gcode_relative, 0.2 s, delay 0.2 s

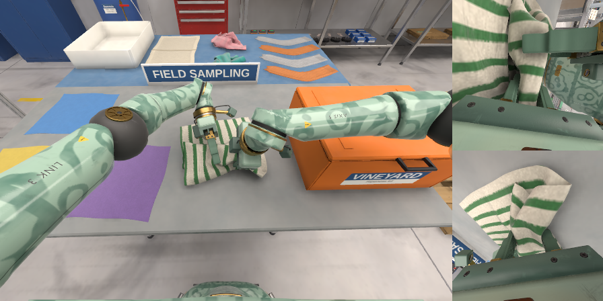R 480 -33 43, 37 23 -90, -93 0 -38, 46. L 467 28 39, -79 -25 -56, -57 -1 82, 31. Base. Head 0 52. Camera 161 0 470, 62 0 -78, 0 -100 0

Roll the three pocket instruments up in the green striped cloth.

T1 G91 G1 X0.0 Y0.0 Z0.0 A0.1 B-0.1 C-0.2 S41.3
T2 G91 G1 X0.1 Y0.2 Z-1.3 A0.0 B0.0 C0.0 S40.5
